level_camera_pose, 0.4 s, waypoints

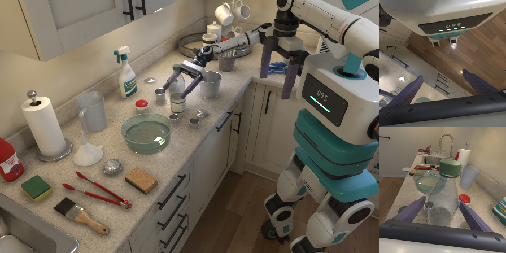R -79 686 1158, -63 45 -63, -71 0 70, 110. L 269 452 803, 0 100 0, 28 0 -96, 128. Camera 807, 0 61 79, 100 1 0
R480671540437545437429500570110 L567613451500600500528500404128

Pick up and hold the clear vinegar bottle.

R480671540437545437429500570070
